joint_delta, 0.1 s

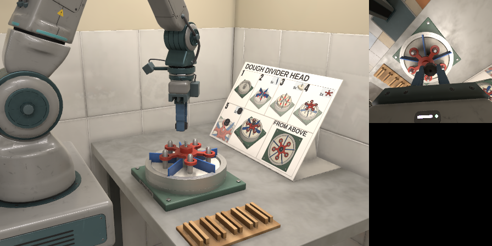R joints -1 20 21 125 -11 37 -113, 436 130 978, 0 1 -100, 61 80 1, 30. Torso joints 562. Base. Camera 23 -659 1257, 45 84 -30, 88 -47 0

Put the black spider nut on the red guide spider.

R529510504513484482437470 B500500500
